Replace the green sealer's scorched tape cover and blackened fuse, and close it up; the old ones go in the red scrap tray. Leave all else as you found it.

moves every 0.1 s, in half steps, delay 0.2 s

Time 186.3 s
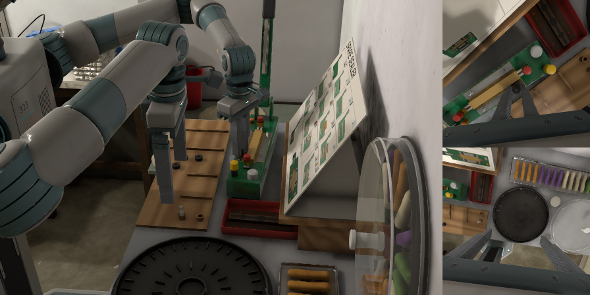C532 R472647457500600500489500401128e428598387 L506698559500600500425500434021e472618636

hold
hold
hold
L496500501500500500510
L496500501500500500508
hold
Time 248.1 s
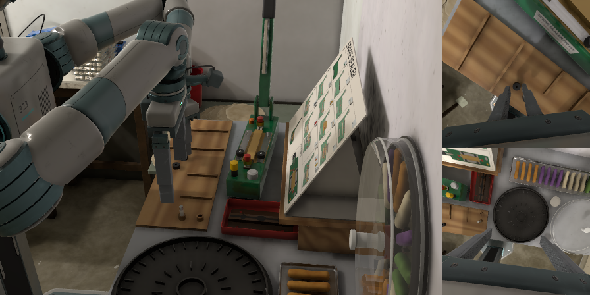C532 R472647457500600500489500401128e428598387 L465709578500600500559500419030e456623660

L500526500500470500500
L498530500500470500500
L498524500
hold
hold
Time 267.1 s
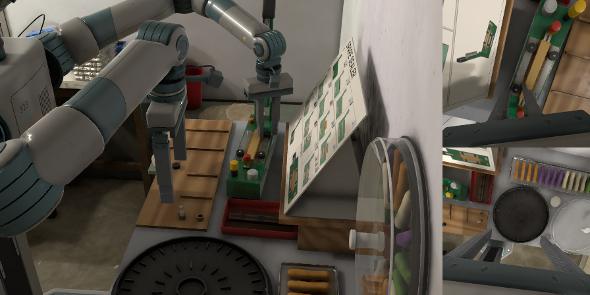C532 R472647457500600500489500401128e428598387 L527698582500600500406500465030e468610641

hold
hold
L498498500500500500484
hold
hold
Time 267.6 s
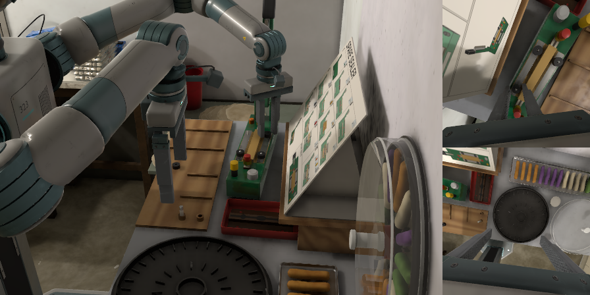C532 R472647457500600500489500401128e428598387 L527698583500600500408500460021e468610641

hold
L498498500500508498493
L498496500500546498500
L498496500500590500500e505510497
L498496500500622500500
L498496500500636500500
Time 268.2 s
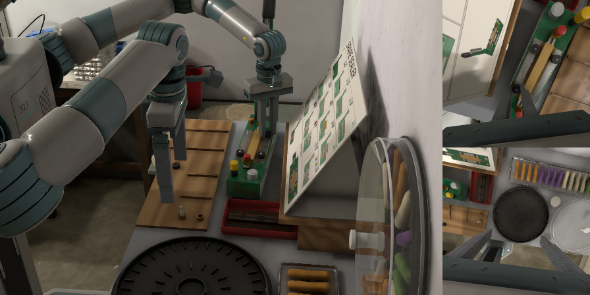C532 R472647457500600500489500401128e428598387 L527698583500600500402500481020e468611641

L498496500500642500500
L498496500500644500500e504514499
L498496500500644500500
L498496500500644500500
L498496500500644500500
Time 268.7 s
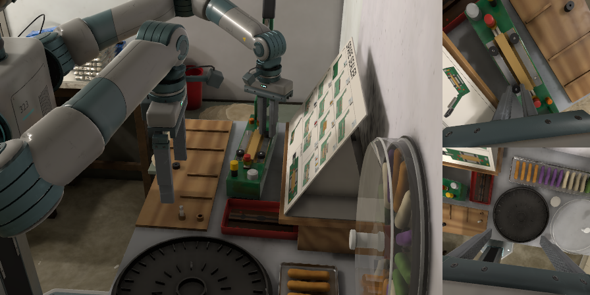C532 R472647457500600500489500401128e428598387 L527698583500600500431500572020e468613642

L498496500500644500500e504514499
L498496500500644500500
L498496500500642500500
L498496500500642500500
L498496500500644500500e503508497
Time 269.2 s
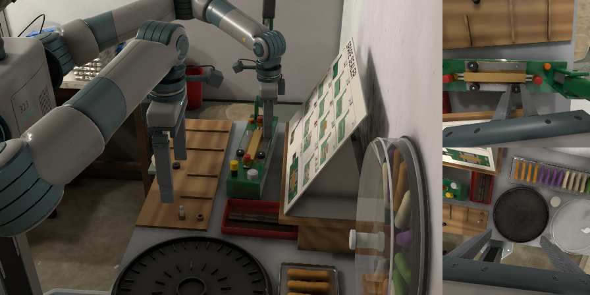C532 R472647457500600500489500401128e428598387 L527698583500600500526500597020e468616643

L498496500500644500500
L498496500500644500500
L498496500500644500500
L498496500500644500500
L498496500500644500500e503510497
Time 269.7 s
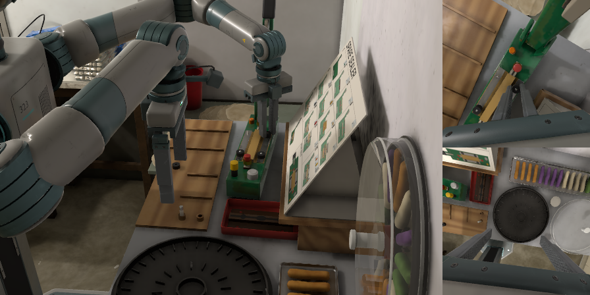C532 R472647457500600500489500401128e428598387 L527699583500600500596500528020e468619644

L498496500500644500500
L498496500500644500500
L498496500500644500500
L498496500500644500500e505506495
L498496500500642500500
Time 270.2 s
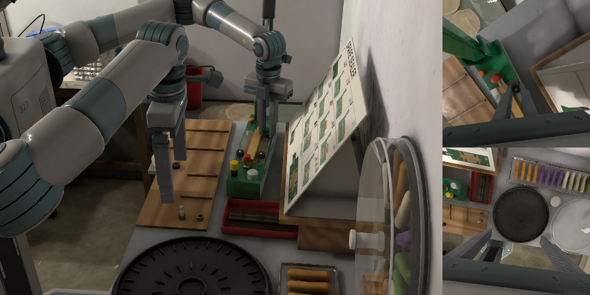C532 R472647457500600500489500401128e428598387 L527699583500600500573500432020e468621644

L498496500502642500500
L498496500502644500500
L498496500502644500500
L498496500500636500500e505508495
L498496500500598500500
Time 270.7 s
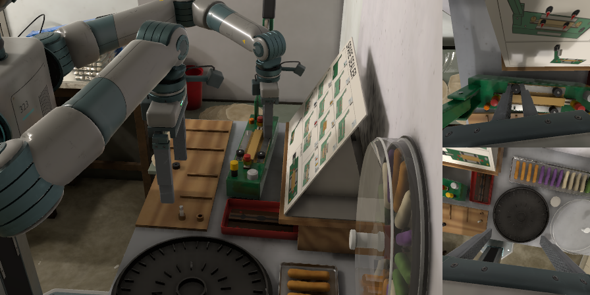C532 R472647457500600500489500401128e428598387 L527699583500600500479500402020e468623645

L498496500500554500500
hold
hold
hold
hold
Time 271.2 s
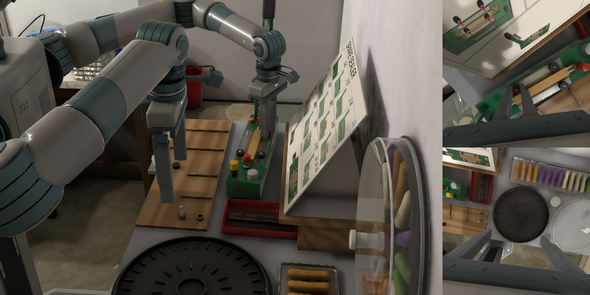C532 R472647457500600500489500401128e428598387 L527699583500600500440500420020e468623645

L498496500500500500510
hold
hold
hold
L498498499500476500500
L498498499500432500500
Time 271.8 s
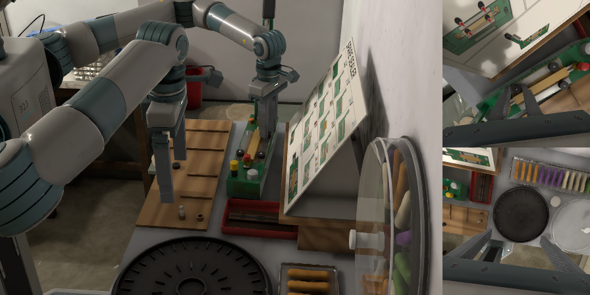C532 R472647457500600500489500401128e428598387 L527698583500600500440500420030e468623645

L498498499500390500500
L498498500500368500500e504494493
L496500501500360500500
L498498500500358500500
L496498501500356500500e501490496
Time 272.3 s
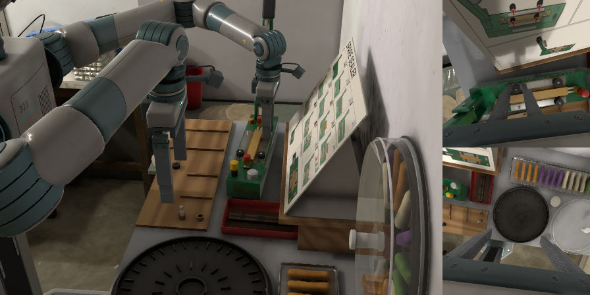C532 R472647457500600500489500401128e428598387 L527698583500600500495500400030e468622644

L498498500500356500500
L498498499500356500500
L498498499500356500500
L498498500500356500500e501490496
L498498500500356498500
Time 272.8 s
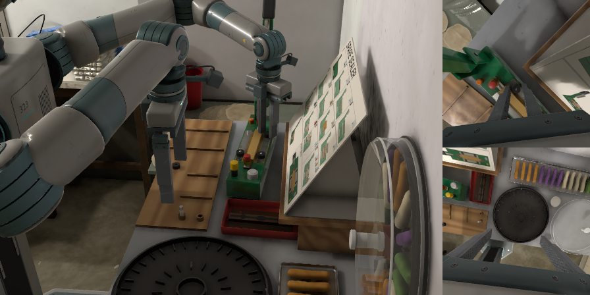C532 R472647457500600500489500401128e428598387 L526698582500600500583500444030e468621644

L498498500500356498500
L498498500500356500500
L498498500500356500500e504488491
L498498500500358500500
L498496499500358500500
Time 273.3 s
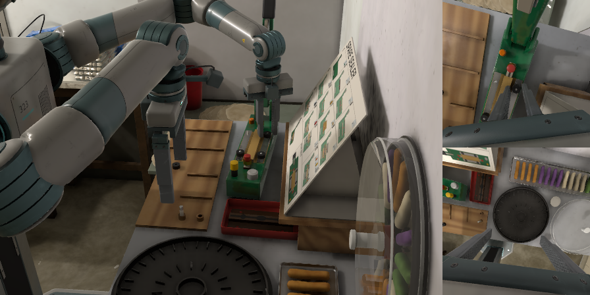C532 R472647457500600500489500401128e428598387 L526698583500600500590500543030e468619644

L498498500500356500500
L498496500500356498500
L498498500500356500500e502484491
L498498500500356500500
L498498500500356500500
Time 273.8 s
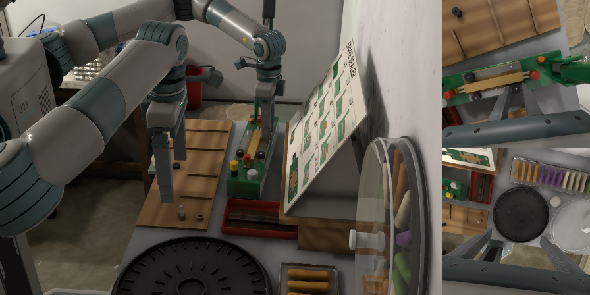C532 R472647457500600500489500401128e428598387 L527698582500600500510500599030e468616643

L498498500500356500500
L498498500500358500500
L496498501500358500500
L498498500500356500500e503484489
L498498499500356500500
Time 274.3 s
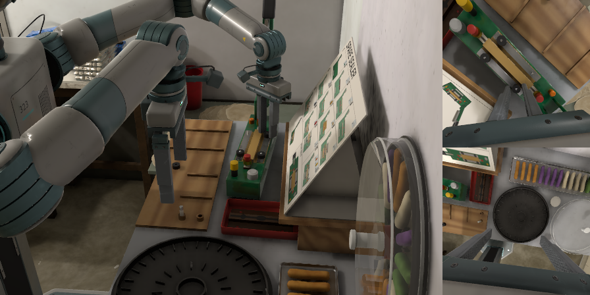C532 R472647457500600500489500401128e428598387 L527698583500600500420500560030e468613642

L498498499500356500500
L498498499502382500500
L498498500502424500500
L498496500500466500500
hold
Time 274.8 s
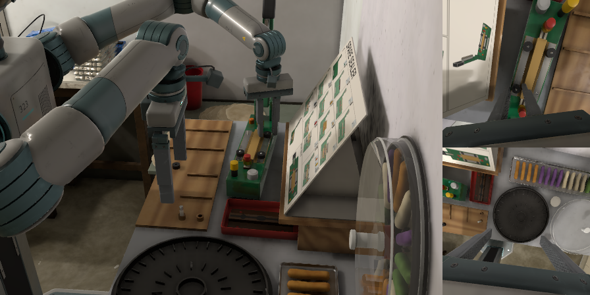C532 R472647457500600500489500401128e428598387 L526699582500600500405500469030e468610641

hold
hold
L498498500500500500484
hold
hold
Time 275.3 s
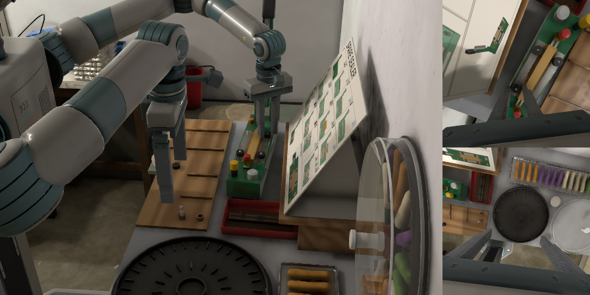C532 R472647457500600500489500401128e428598387 L526698583500600500408500460029e468610641

hold
L498498499500508500491
L498498499500546500500
L498500499500588500500e505512497
L498500499500620500500
L498500499500634500500
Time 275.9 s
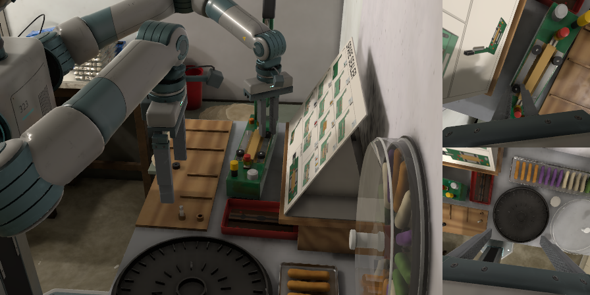C532 R472647457500600500489500401128e428598387 L527698583500600500404500472021e468611641

L498500499500640500500
L498500499500642500500e502514501
L498498499500642500500
L498498499500640500500
L498498499500640500500
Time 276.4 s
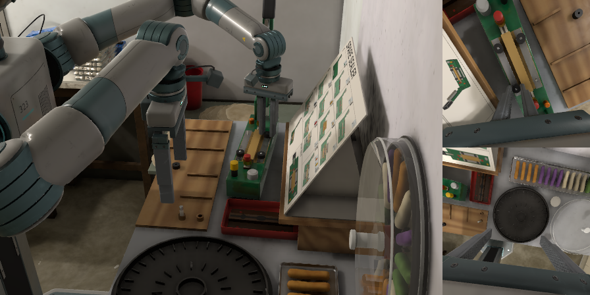C532 R472647457500600500489500401128e428598387 L527698583500600500422500563021e468613642

L498498499500640500500
L498498499500642502500e505516497
L498498499500642502500
L498498499500642502500
L498498500500640500500e505514497
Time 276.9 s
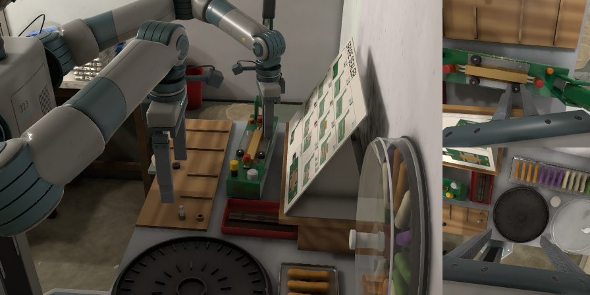C532 R472647457500600500489500401128e428598387 L527698583500600500512500599021e468617643

L498498500500640500500
L498498500500640500500
L498498500500640500500e503510497
L498498500500642500500
L498498500500642500500
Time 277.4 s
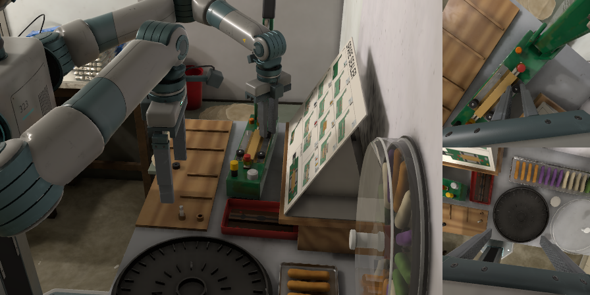C532 R472647457500600500489500401128e428598387 L527698582500600500590500543021e468619644

L498498500500642500500
L498498500500640500500e503508497
L498498500500640500500
L498498500500642500500
L498498499500634500500
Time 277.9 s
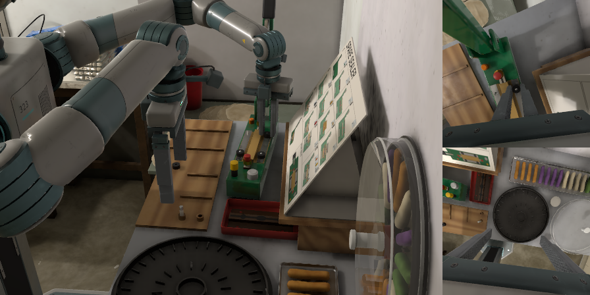C532 R472647457500600500489500401128e428598387 L527698583500600500585500447021e468621644

L498498499500598500500
hold
L498498499500524500500
hold
hold
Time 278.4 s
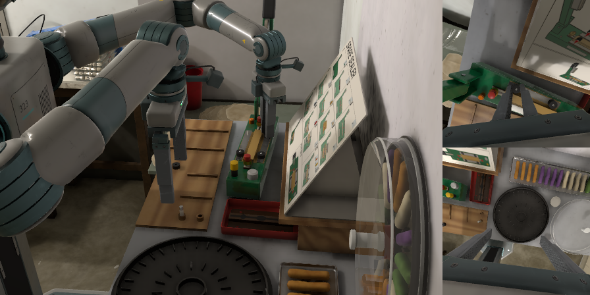C532 R472647457500600500489500401128e428598387 L527698583500600500530500405020e468622645

hold
L498498500500548500500
L498498500500584500500e503500495
L498498500500582500500
hold
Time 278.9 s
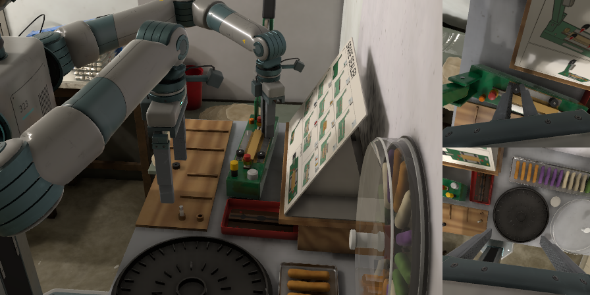C532 R472647457500600500489500401128e428598387 L527698583500600500518500402020e468623644

hold
hold
hold
hold
L496498499500504500510
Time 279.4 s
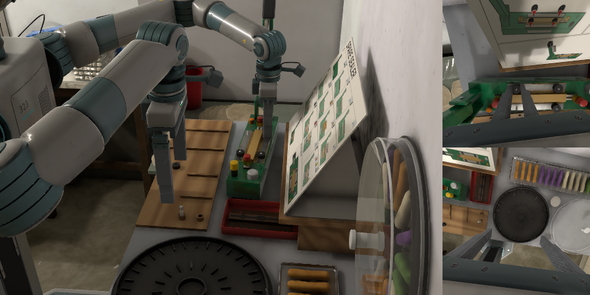C532 R472647457500600500489500401128e428598387 L527698583500600500490500401021e468622644

L496498499500502500509
hold
L498498500
L498494500
L498486500
L487474497500492500500
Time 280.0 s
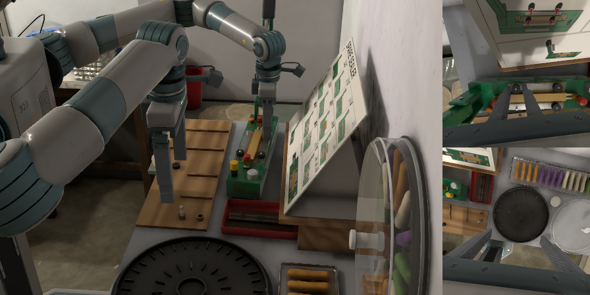C532 R472647457500600500489500401128e428598387 L526698582500600500489500401030e468622644

L465464492500476500500
L434466486500462500500
L404478479500454500500
L382490474500450500500
L371496471500448500500e476488529
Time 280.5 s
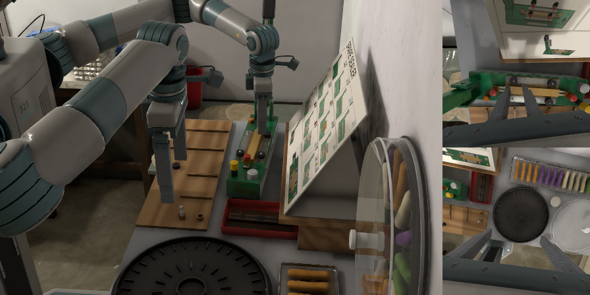C532 R472647457500600500489500401128e428598387 L518693581500600500506500400030e465619648

L366498470500448500500e478488526
L366498470500450500500e482486519
L366498470499450502500e486486512
L366498470499450502500
L365500471499448502500
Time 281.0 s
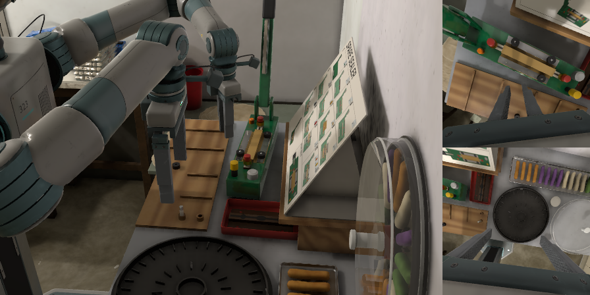C532 R472647457500600500489500401128e428598387 L492693574501600500541500409030e460616653

L365502471499448502500
L375518472499448502500
L393548476499450502500e520516481
L421574483499450502500e524534480
L454586489499450502500
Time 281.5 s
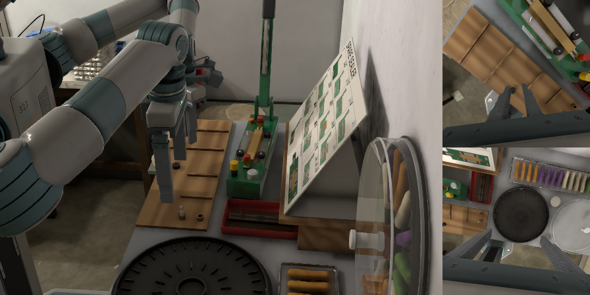C532 R472647457500600500489500401128e428598387 L466696569501600500572499430030e461616652

L478572495500458500500
L492544500500472500500
hold
hold
hold
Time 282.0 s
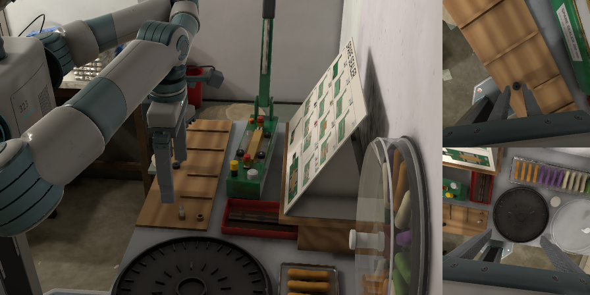C532 R473647457500600500489500401128e428598387 L460708567500600500587500451030e464623650

hold
hold
hold
L500500500
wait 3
L500512498500484500500
L500524498500470500500
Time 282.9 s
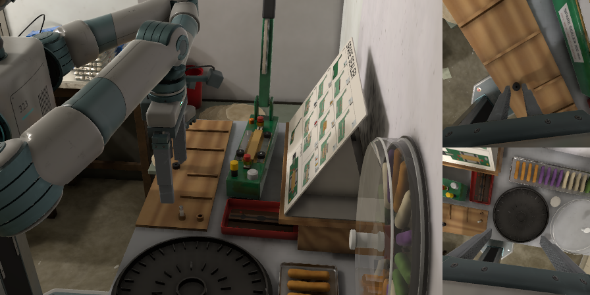C532 R472647457500600500489500401128e428598387 L460709567500600500587500451030e464623650

L500528498500472500500
L498522500
L498512500
hold
hold
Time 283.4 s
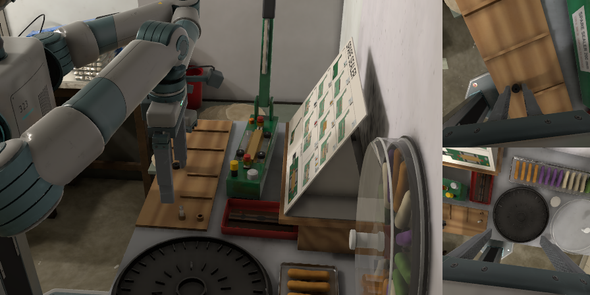C532 R472647457500600500489500401128e428598387 L461713567500600500593500464030e465627649

hold
L498498500500500500482
hold
hold
hold
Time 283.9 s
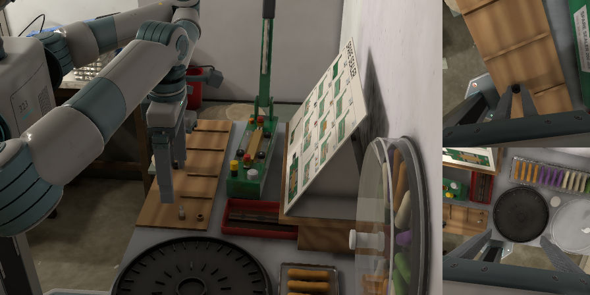C532 R472647457500600500489500401128e428598387 L461713567500600500593500464020e465627649

L498494500500496500500
L498472500500482500500
L500442500500468500500e493460504
L507408502500456500500e484438510
L518388508500452500500e475426517
L551400520500450500500
L585428532500450500500
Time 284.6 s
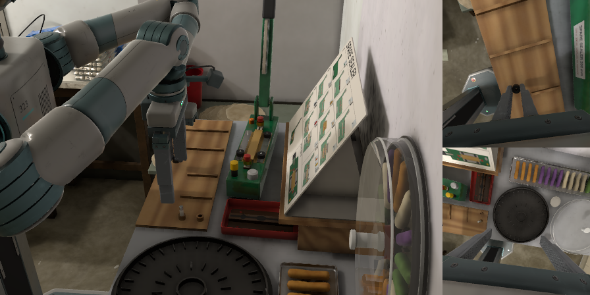C532 R472647457500600500489500401128e428598387 L461704567500600500598500482020e463618651

L612462542500448500500
L625484546500448500500
L630494547501448498500e494508510
L632498549501450498500e502506500
L632500549501450498500e508502492
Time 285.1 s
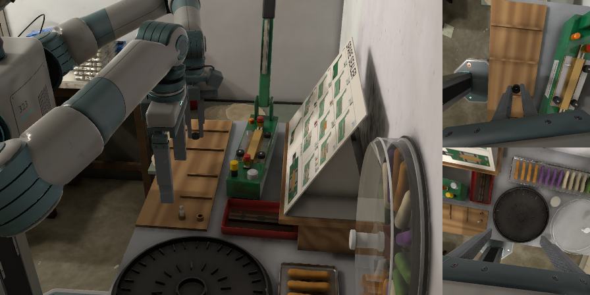C532 R472647457500600500489500401128e428598387 L481692574499600499598501518020e458616656

L630502547501450498500
L614510541501450498500
L593516534501444498500
L559516522501420498500
L530508511501398498500e508498490
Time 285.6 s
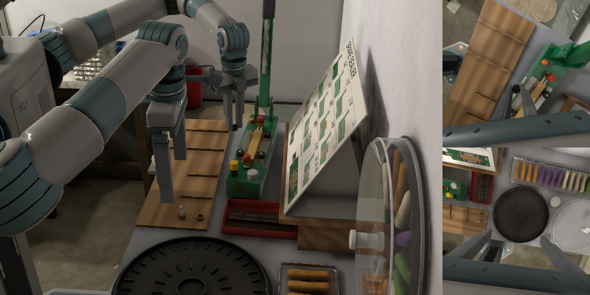C532 R472647457500600500489500401128e428598387 L507693584499600500585501552020e460617654

L507502502501416498500
L500498500501450498500
hold
hold
hold
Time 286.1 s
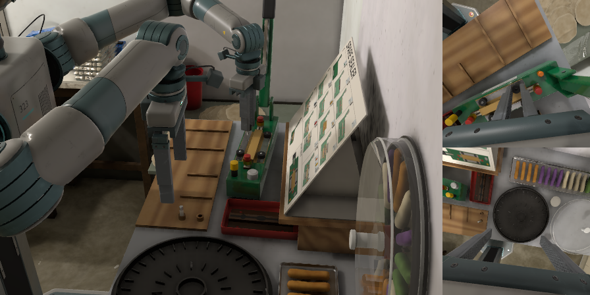C532 R472647457500600500489500401128e428598387 L512694586500600500548500588020e461616653

hold
L496500499
L496502499
L496508499
L498514500
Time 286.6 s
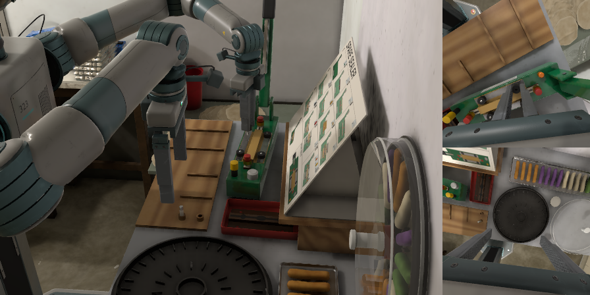C532 R472647457500600500489500401128e428598387 L512695586500600500547500588020e461616653

L498520500
L498520500
L498514500
hold
hold
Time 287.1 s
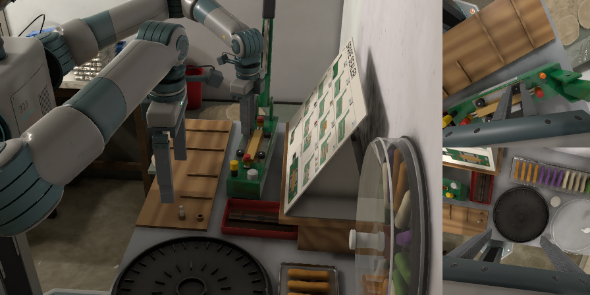C532 R472647457500600500489500401128e428598387 L512698586500600500547500588020e461618653

L498500499500542500500
L498500499500584500500
L498500499500618500500e503508497
L498500499500630500500
L498500499500634500490
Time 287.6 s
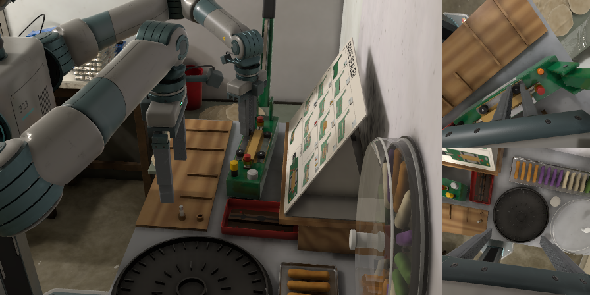C532 R472647457500600500489500401128e428598387 L512698586500600500575500566020e461619653

L498500499500636500500e503506497
L498500499500636500500
L498500499500634500500
L498500499500634500500
L498500500500634500500
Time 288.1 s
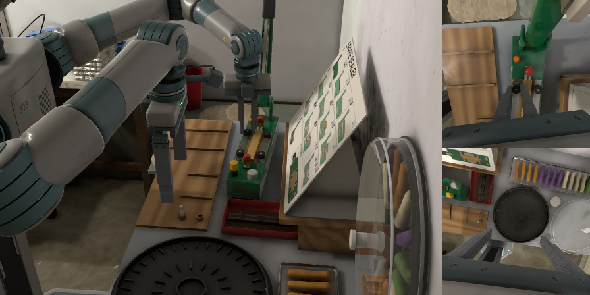C532 R472647457500600500489500401128e428598387 L512698586500600500597500477020e461620653

L498500499500634500500e503506497
L498500499500634500500
L498500499500632500500
L498500499500632500500
L498500499500634500500e503506497
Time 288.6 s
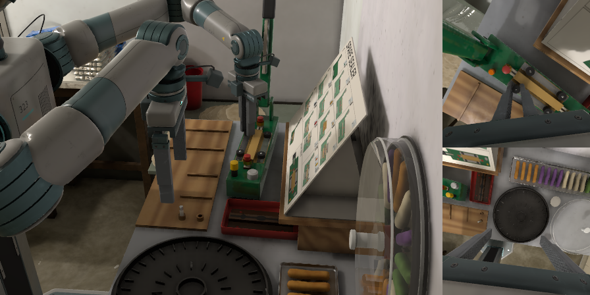C532 R472647457500600500489500401128e428598387 L512698586500600500537500407020e461622654

L498500499500634500500
L498500499500634500500
L498500499502626500500
L498500499502590500500
L498500499502550500500
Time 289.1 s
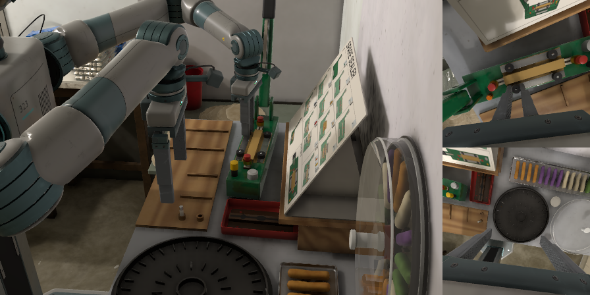C532 R472647457500600500489500401128e428598387 L512698586500600500446500416020e461623654

hold
hold
hold
hold
L500500498500500500510
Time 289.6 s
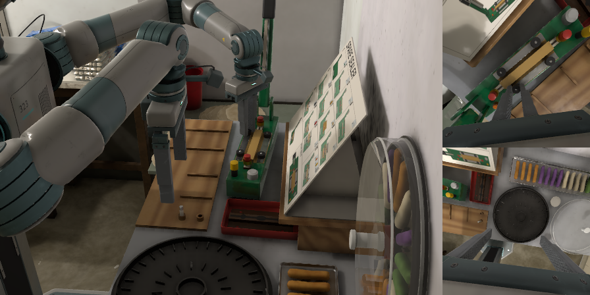C532 R472647457500600500489500401128e428598387 L512698586500600500429500430020e461624654

hold
hold
L498498500
L498498500500474500500e503494495
L496496501500430500500
L496496501500390500500
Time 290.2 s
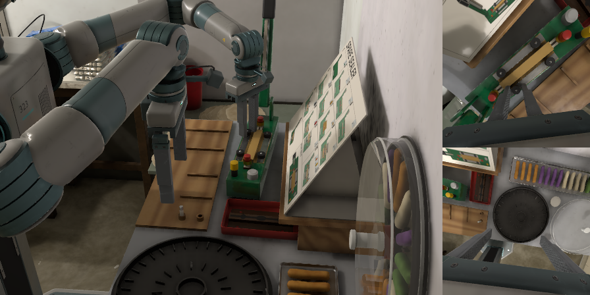C532 R472647457500600500489500401128e428598387 L513699585500600500429500429030e461624654

L498496500500366500500
L498496500500358500500e503492495
L498496500500356500500
L498496500500356500500
L498498500500356500500e503492495
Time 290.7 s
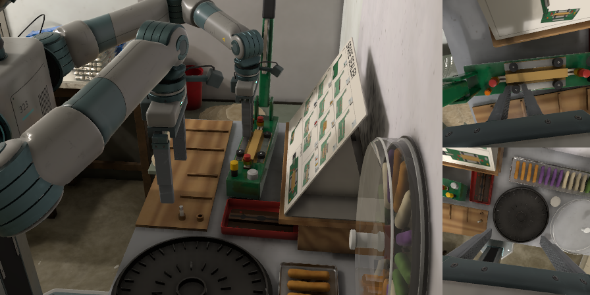C532 R472647457500600500489500401128e428598387 L512698586500600500502500400030e461622654

L498500500500356500500
L498498499500356498500
L498498499500356498500e503494495
L498498499500356498500
L498498500500354500500
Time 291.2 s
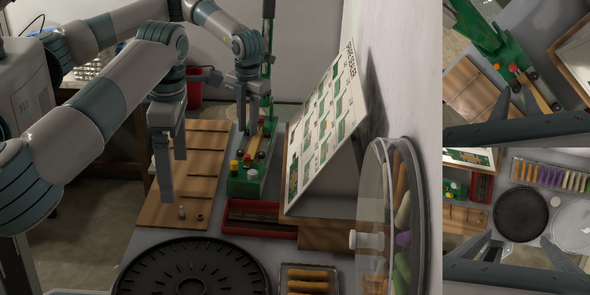C532 R472647457500600500489500401128e428598387 L512698586500600500587500450030e461621653

L498498500500354500500e503494495
L498498500500356500500
L498498500500356498500e501486496
L498498499500356498500
L498498499500356498500
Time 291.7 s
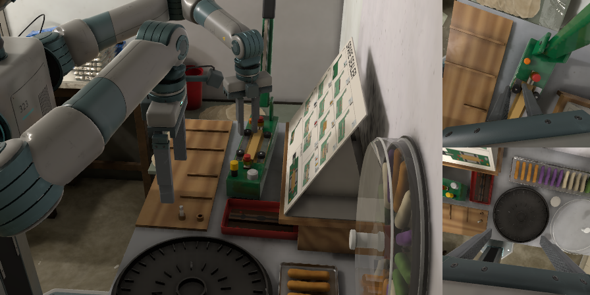C532 R472647457500600500489500401128e428598387 L512698586500600500587500550030e461619653

L498496499500356500500
L498498500500356500500e503494495
L498498500500356500500
L498498500500356500500e502488493
L498498500500356500500
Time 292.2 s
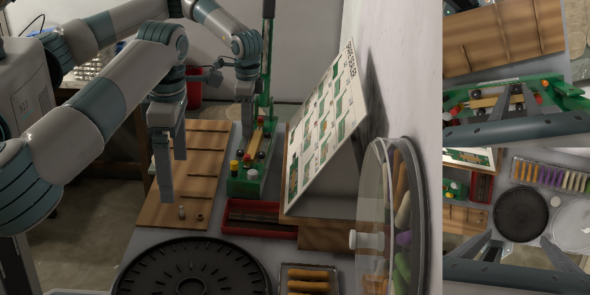C532 R472647457500600500489500401128e428598387 L512698586500600500502500600030e461617653

L498498500500354498500
L498498500500354498500e501488496
L498498499500356498500
L498498500500356500500
L498498499500356500500
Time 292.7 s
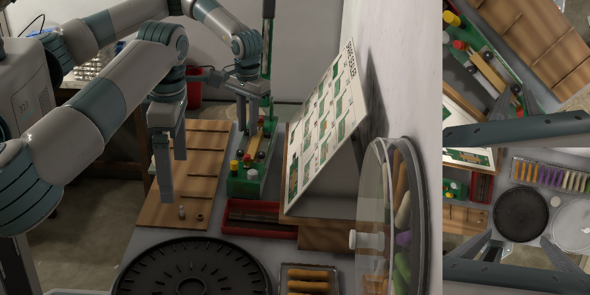C532 R472647457500600500489500401128e428598387 L512698586500600500415500552030e461615652

L498498500500380500500e502488493
L498498500500424500500
hold
hold
hold
